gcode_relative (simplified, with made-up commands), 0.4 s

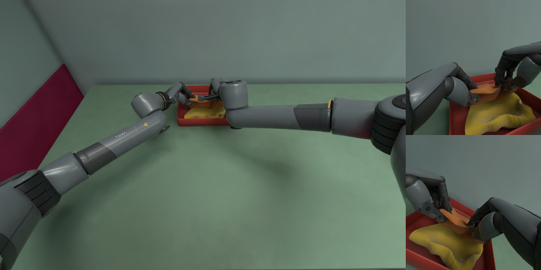R 726 -38 76, 33 17 -93, 94 0 33, 0, tips 15 41 122, 24 55 125, 6 57 125, -13 50 121. L 733 41 65, 27 -65 -71, -94 -2 -34, 0, tips 17 -34 124, 24 -51 125, 6 -51 126, -13 -48 121. Base. Head 0 49. Camera 129 0 540, 66 0 -75, 0 -100 0

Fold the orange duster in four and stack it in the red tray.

T1 G91 G1 X-4.3 Y0.2 Z-1.7 A0.3 B-0.7 C0.2 S0.0
T2 G91 G1 X-5.5 Y-0.1 Z-0.7 A0.0 B-0.2 C0.0 S0.0
